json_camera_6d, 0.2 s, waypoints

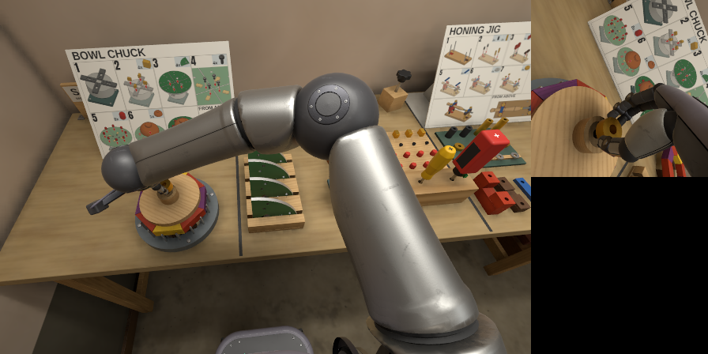R -232 16 565, 11 54 83, -41 -74 53, 21, tips 12 21 104, 20 54 105, 5 55 105, -8 36 47. Base. Head -6 54. Camera 1451, 0 -58 -81
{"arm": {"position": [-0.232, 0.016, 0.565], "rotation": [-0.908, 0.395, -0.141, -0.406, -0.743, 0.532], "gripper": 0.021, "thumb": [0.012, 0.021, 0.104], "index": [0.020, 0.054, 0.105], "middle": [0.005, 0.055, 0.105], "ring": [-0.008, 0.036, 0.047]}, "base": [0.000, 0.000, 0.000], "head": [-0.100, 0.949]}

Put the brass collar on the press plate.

{"arm": {"position": [-0.232, 0.020, 0.560], "rotation": [-0.910, 0.384, -0.154, -0.405, -0.753, 0.519], "gripper": 0.006, "thumb": [0.014, 0.037, 0.100], "index": [0.019, 0.047, 0.103], "middle": [0.004, 0.046, 0.102], "ring": [-0.008, 0.035, 0.048]}, "base": [0.000, 0.000, 0.000], "head": [-0.098, 0.949]}
